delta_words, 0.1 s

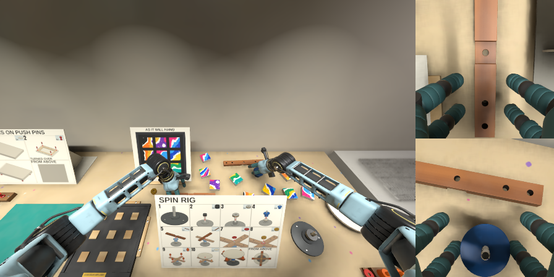R 280 648 451, -12 87 48, 97 -1 26, 72, tips 19 -44 131, 19 44 131, -19 34 135, -19 -33 135. L -136 639 312, 22 97 0, -1 0 -100, 43, tips 19 29 131, 19 -29 131, -19 -29 131, -19 30 131. Base. Head 0 43. Camera 698, 0 68 73, 100 0 0

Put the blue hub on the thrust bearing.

R down 2 away 1 close 1t500500500m500490499r500509499 L right 2 down 8 near 1 tipleft 7 open 1t500501500i500500500m500500500r500500500 B500500500
